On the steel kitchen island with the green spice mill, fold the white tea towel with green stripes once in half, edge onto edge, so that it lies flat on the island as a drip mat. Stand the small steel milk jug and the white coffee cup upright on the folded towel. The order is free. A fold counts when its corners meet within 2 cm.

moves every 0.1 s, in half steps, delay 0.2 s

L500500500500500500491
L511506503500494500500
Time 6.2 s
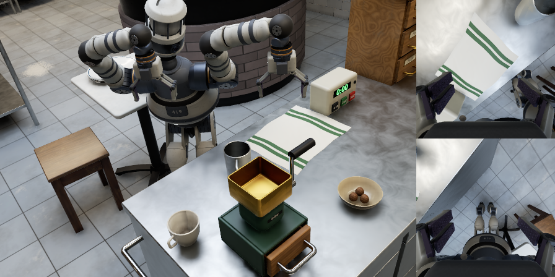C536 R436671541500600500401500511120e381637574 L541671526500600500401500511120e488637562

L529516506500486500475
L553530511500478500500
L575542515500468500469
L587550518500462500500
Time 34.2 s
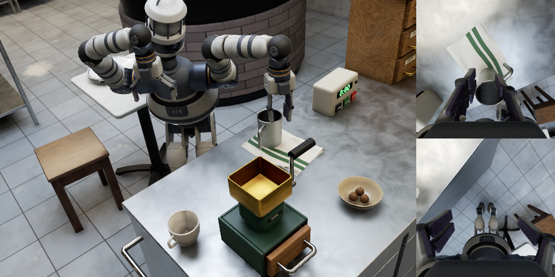C536 R436671541500600500401500511120e381637574 L537682512498600500404498473023e492641557

L522530456497460503500
L525544451498462501500
L528558446498462501500
L527570444498460501500
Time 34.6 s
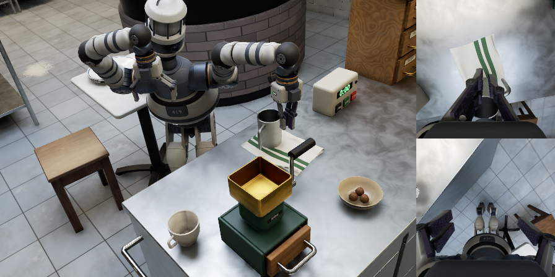C536 R436671541500600500401500511120e381637574 L541686504497600498415496448011e500647552

L526574448497462503497
L519570459496468501500
L513564467496476501500
L504558478e496534480
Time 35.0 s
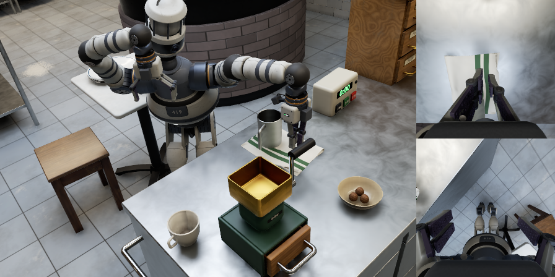C536 R436671541500600500401500511120e381637574 L547701492496600497433495426011e508657547

L497554484500496500500e490528486
L489538484e488520489
L484518482
L484506480
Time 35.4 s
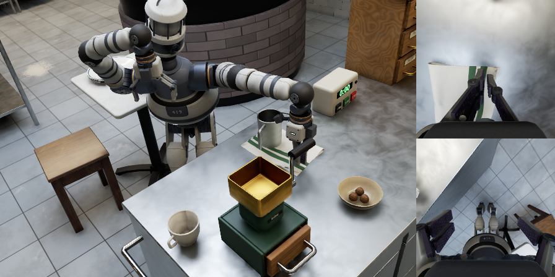C536 R436671541500600500401500511120e381637574 L547711489497600497437495422005e508663544

L483502478
L486502481498500501500
L489504484
L492506488496500499500
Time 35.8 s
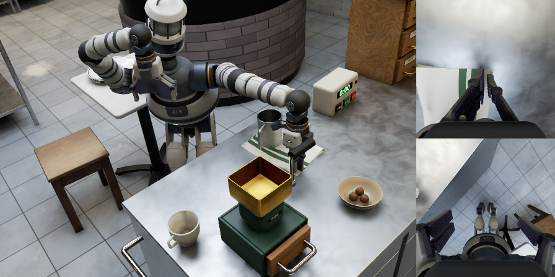C536 R436671541500600500401500511120e381637574 L543712485497600496437495422005e509665543

L495506489
L496504493
L499500496498500501512
L499484496496500499500
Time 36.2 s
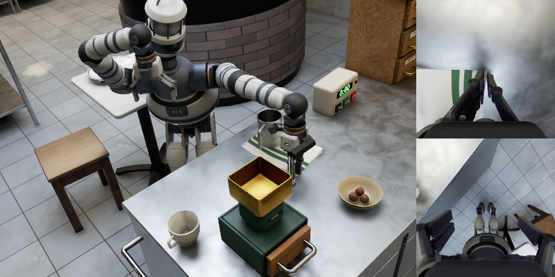C536 R435671541500600500401500511120e381637574 L542713483497600495437494423005e509666543

L500464494493500498527
L502448493490500495500
L503444495490500495535
L501450496491500497500
